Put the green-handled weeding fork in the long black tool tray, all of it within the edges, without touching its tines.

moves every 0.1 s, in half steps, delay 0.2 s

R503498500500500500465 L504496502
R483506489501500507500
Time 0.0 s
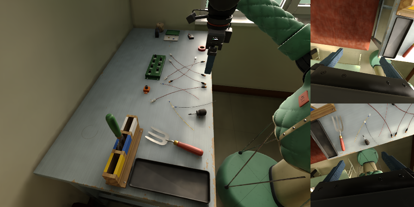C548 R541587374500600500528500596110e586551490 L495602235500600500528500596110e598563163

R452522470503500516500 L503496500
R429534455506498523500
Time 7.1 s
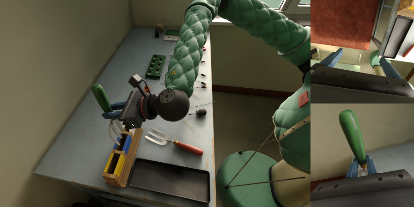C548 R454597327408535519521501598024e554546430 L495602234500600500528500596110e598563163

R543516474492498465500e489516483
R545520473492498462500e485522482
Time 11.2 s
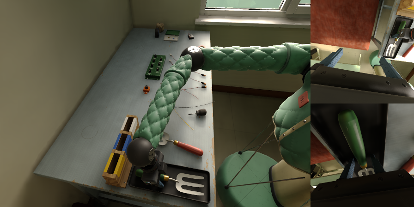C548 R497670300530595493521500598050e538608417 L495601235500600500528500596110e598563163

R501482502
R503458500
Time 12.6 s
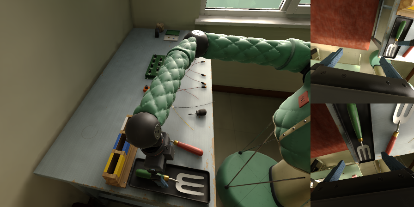C548 R502637299529595494521500598110e539590418 L495601235500600500528500596110e598563163

hold
hold
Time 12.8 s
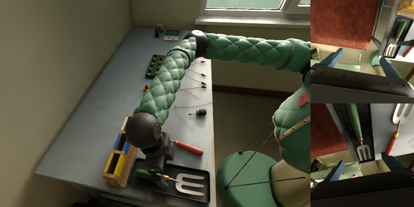C548 R502637299529595494521500598110e539590418 L495601234500600500528500596110e598563163

hold
hold
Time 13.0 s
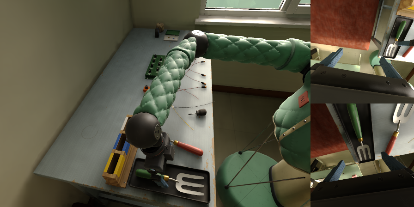C548 R502637299529595494521500598110e539590418 L495601234500600500528500596110e598563163

hold
hold
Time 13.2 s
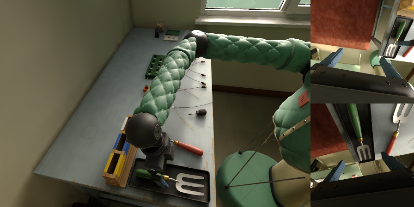C548 R502637299529595494521500598110e539590418 L495601235500600500528500596110e598563163

done
